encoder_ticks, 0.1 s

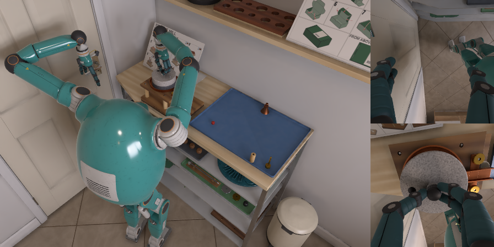R joints 117 19 -81 54 -70 94 -10, 503 74 212, 0 0 -100, -34 -94 0, 17, tips 0 -16 145, 12 17 146, -12 18 147. L joints 80 121 -50 131 -57 94 -74, 251 378 239, 0 -1 -100, -35 -94 1, 126, tips 0 75 145, 12 -74 147, -12 -74 147. Torso joints 481. Base. Camera -657 -621 1198, 62 30 -73, 43 -90 0
3383,2259,1122,2664,1247,3114,1933,17,0,-16,145,12,17,146,-12,18,147,2959,3422,1481,3543,1397,3115,1204,126,0,75,145,12,-74,147,-12,-74,147,481,0,0,2048

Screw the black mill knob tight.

3393,2258,1098,2657,1269,3104,2252,2,0,3,136,12,1,140,-12,0,140,2959,3422,1480,3543,1397,3114,1204,126,0,75,145,12,-74,147,-12,-74,147,481,0,0,2048
